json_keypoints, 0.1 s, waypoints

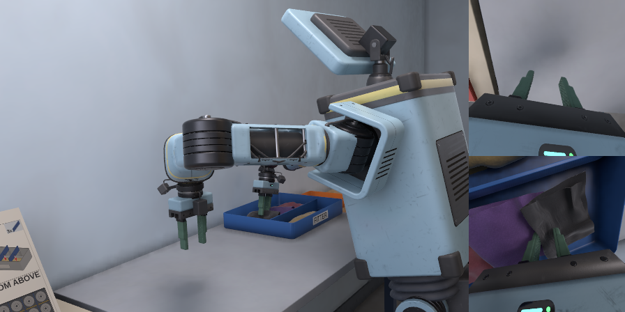R 625 -293 41, -1 24 -97, 5 97 24, 26. L 398 360 144, 0 0 -100, -11 -99 0, 51. Base. Camera -451 1272 534, 60 -78 -14, -79 -60 -5
{"right": {"points": [626.2, -322.3, 157.8, 624.0, -315.4, 35.8, 626.3, -270.6, 47.0]}, "left": {"points": [397.8, 360.5, 264.0, 394.4, 324.9, 144.1, 401.8, 395.5, 143.9]}, "base": [0.0, 0.0, 0.000]}

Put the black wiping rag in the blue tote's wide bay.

{"right": {"points": [626.7, -328.7, 158.7, 625.1, -321.4, 36.7, 626.9, -276.7, 48.1]}, "left": {"points": [398.0, 360.2, 264.4, 394.9, 324.8, 144.4, 401.7, 395.5, 144.4]}}
